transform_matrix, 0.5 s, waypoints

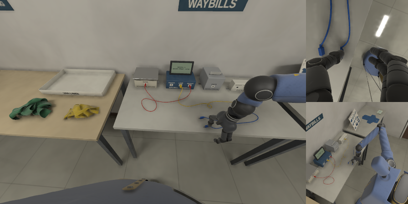R 520 -281 33, 8 3 -100, -91 -41 -9, 72, tips 0 -48 176, 15 47 178, -15 47 178. Base. Camera 131 11 639, 66 16 -73, 22 -97 -1
matrix: 0.411 -0.908 0.081 0.520 -0.912 -0.410 0.029 -0.281 0.007 -0.085 -0.996 0.033; gripper: 0.072; thumb: 0.000 -0.048 0.176; index: 0.015 0.047 0.178; middle: -0.015 0.047 0.178
base: 0.000 0.000 0.000

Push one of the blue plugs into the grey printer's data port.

matrix: 0.411 -0.909 0.066 0.531 -0.912 -0.410 0.023 -0.277 0.007 -0.069 -0.998 0.028; gripper: 0.073; middle: -0.015 0.046 0.178
base: 0.000 0.000 -0.001
